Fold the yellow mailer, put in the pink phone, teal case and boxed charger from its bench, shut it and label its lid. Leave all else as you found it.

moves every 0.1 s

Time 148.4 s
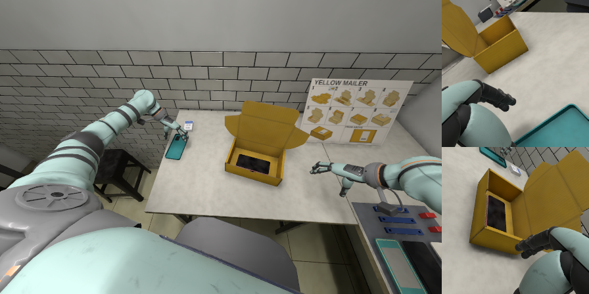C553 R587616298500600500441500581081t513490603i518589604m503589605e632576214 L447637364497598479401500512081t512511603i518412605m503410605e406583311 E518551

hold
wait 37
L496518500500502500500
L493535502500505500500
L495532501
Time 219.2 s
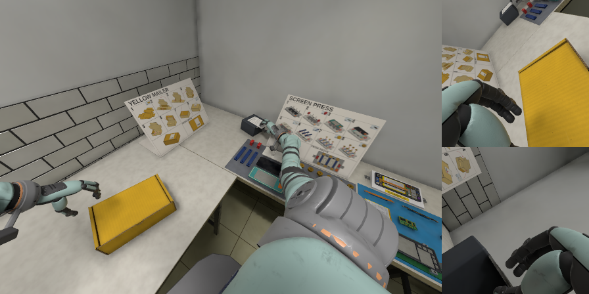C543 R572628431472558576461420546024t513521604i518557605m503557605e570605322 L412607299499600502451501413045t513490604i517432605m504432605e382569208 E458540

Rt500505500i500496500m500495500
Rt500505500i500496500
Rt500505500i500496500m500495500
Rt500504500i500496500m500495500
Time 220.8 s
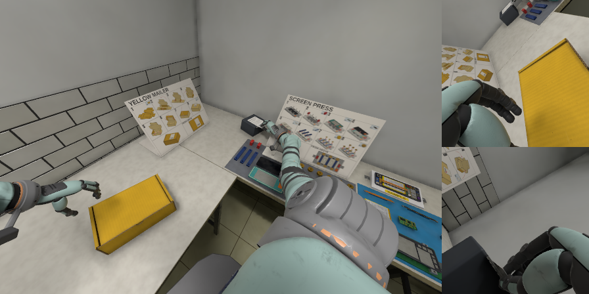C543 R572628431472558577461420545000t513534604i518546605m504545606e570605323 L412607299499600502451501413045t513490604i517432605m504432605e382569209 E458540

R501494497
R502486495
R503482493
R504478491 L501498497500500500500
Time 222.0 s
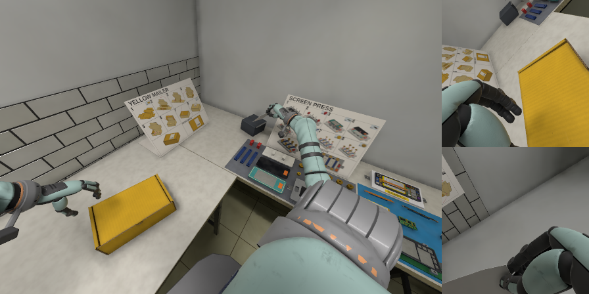C543 R566594415475563573459425551000t513535604i517544605m503543604e588609305 L412607299499600501451500413045t513490604i517432605m504432605e382569209 E458540

R467468485493501497500e513488502
R465470485492501497500e503490509
R463472485491501496500e498491514
R463474483491502496500
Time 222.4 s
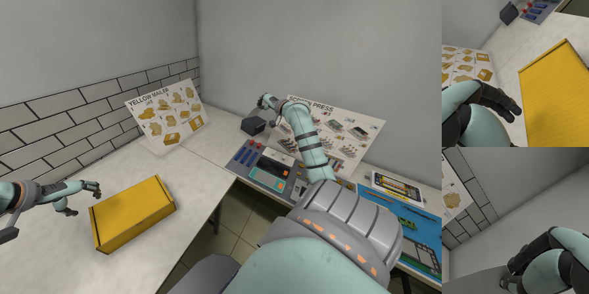C543 R551582409481573565456434561000t513535604i517544605m503543604e591604308 L412607299499600501451500413045t513490604i517432605m504432605e382568209 E458540

R461479481491502497500
R459482481492502497500
R459486480492501496500 L500498498
R458490478491501496500e488487522
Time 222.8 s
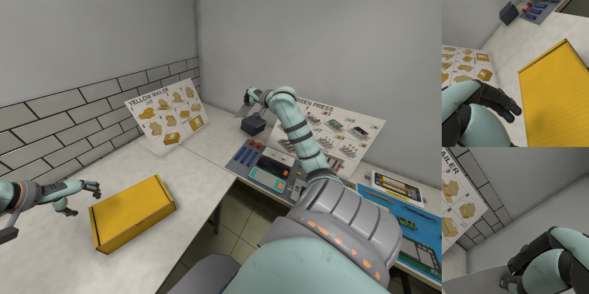C543 R533576401488582556454445570000t513535604i517544605m503543604e589599316 L412607299499600501451500413045t513490604i517432605m504432605e382568209 E458540

R458493477491501496500
R459496477491501496500
R460500476491502496500
R460502475492502497500
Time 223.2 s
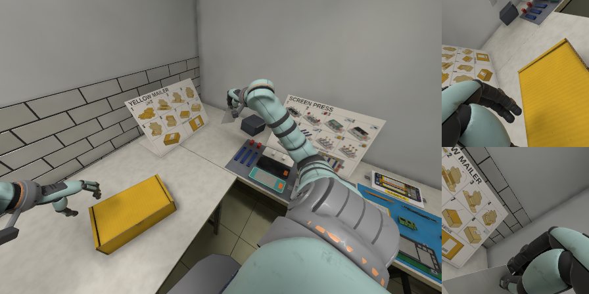C543 R515576391495589545453458578000t513535604i517544605m503543604e582592326 L412607299499600501451500413045t513490604i517432605m504432605e382568209 E458540

R461503474492501497500e474491521
R462505474491501496500e471492520
R462507473492501497500e469495517
R462508472494501498500
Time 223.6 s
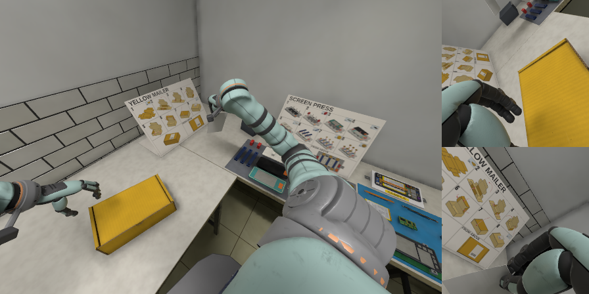C543 R498580379500594535453469583000t513535604i517544605m503543604e570589334 L412607299499600501451500413045t513490604i517432605m504432605e382568209 E458540

R463510470500500500500
R465510468506499503500
R467511467508498505500
R469511467508498506500
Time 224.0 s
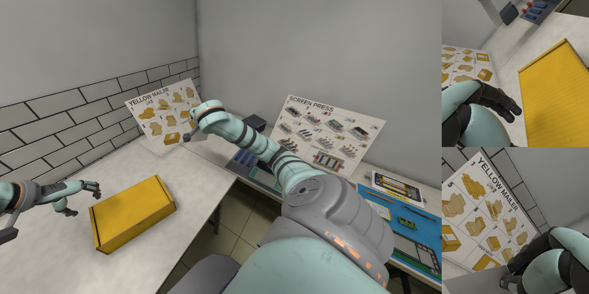C543 R483585366496590543454461579000t513535604i517544605m503543604e559594335 L412607299499600501451501413045t513490604i517432605m504432605e382568209 E458540

R469511467509498505500
R468512466509498505500
R469512465509498505500
R470511465509498505500e475513491
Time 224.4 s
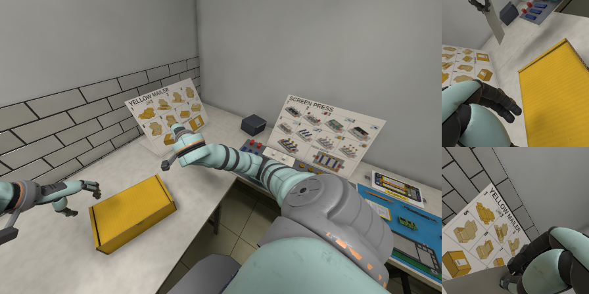C543 R468591351489583555455446572000t513535604i517544605m503543604e547603330 L412607299499600501451501413045t513490604i517432605m504432605e382568209 E458540

R471511465509499505500e475510491
R472511465509499505500e474510489
R472510464509498505500e473509488
R472510463509498505500t500510496i500493497m500497499e472509487
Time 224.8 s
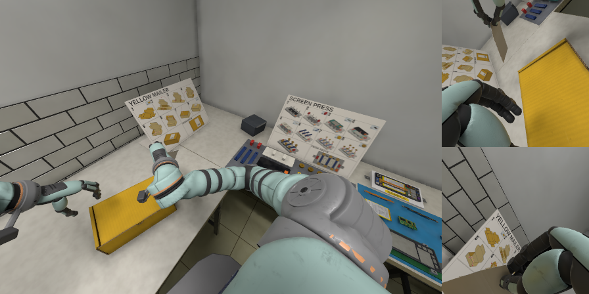C543 R455596336482573566459434562000t513535604i517544605m503543604e535607325 L412607299499600501451501413045t513490604i517432605m504432605e382568209 E458540

R473509463509498505500e471508485
R473509463509498504500e471506484
R474508463509498504500e471505483
R474507462509498505500e472504481
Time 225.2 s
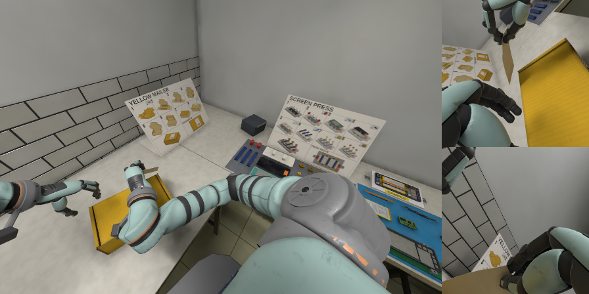C543 R442599320476561575462423551000t513535604i518543605m503543605e522611318 L412607299499600501451501413045t513490604i517432605m504432605e382568209 E458540

R474508462508498505500e472503479
R476507464508498504500e473501479
R485504477505499503500e483500486
R496501491
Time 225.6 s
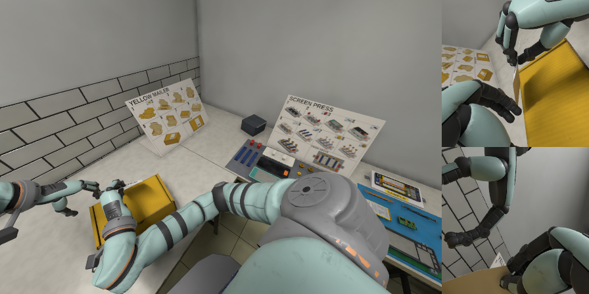C543 R433602308472552581466416542000t513535604i518543605m503543605e512612310 L412607299499600501451501413045t513490604i517432605m504432605e383568209 E458540

R501499499t500508497i500495498
Rt499505498i500496498m501497498
hold
hold
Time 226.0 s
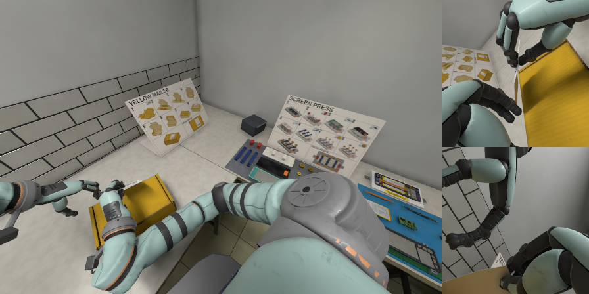C543 R433602308471553580466416543000t513534604i518543604m504543605e511612309 L412607299499600501451501413045t513490604i517432605m504432605e382568209 E458540

R502499500t500506498i499497499
R503499501
R503499501
hold
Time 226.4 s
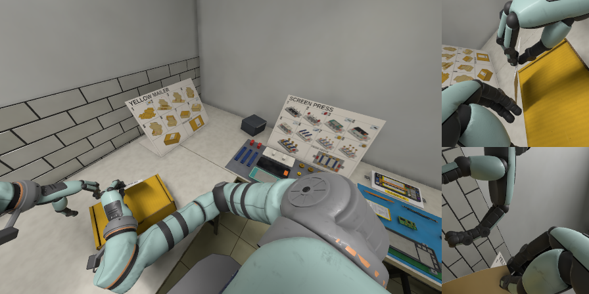C543 R434602308471553580466416543000t513534604i518544605m504543605e512612309 L412607299499600501451501413045t513490604i517432605m504432605e382568209 E458540

hold
hold
E510501
E535505
E568509
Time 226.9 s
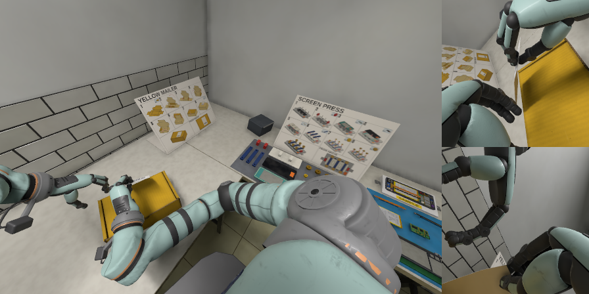C544 R440602314478553582469416545000t513534604i518544605m504543605e519612308 L418607306499600501444501417045t513490604i517432605m504432605e381568219 E463541

R502498500 E598514
E615516
E616517
E599514
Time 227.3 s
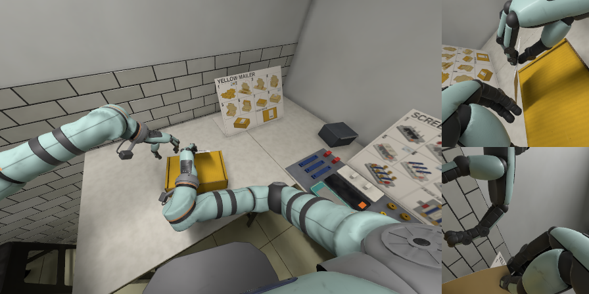C549 R486600333518553583494416554000t513534604i518544605m504543605e553610293 L463605337500600502412501452045t513490604i517432605m504432605e390567276 E490545

E567510
hold
hold
hold
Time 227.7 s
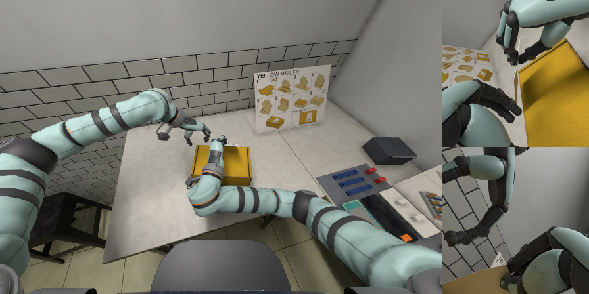C550 R504600335532553579503416555000t513534604i518544605m504543605e563610283 L482605342500600502405501468045t513490604i517432605m504432605e399566295 E500546

hold
hold
hold
R500505496500496494500
R500511493500492489500
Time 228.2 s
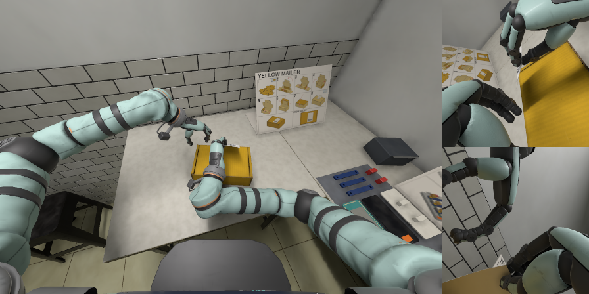C550 R504602334532551580495416555000t513534604i518544605m504543605e565609284 L482605342500600502405501468045t513490604i517432605m504432605e400566295 E500546

R502513494500494491500
R502514497499497496500
R501515496
R500516493
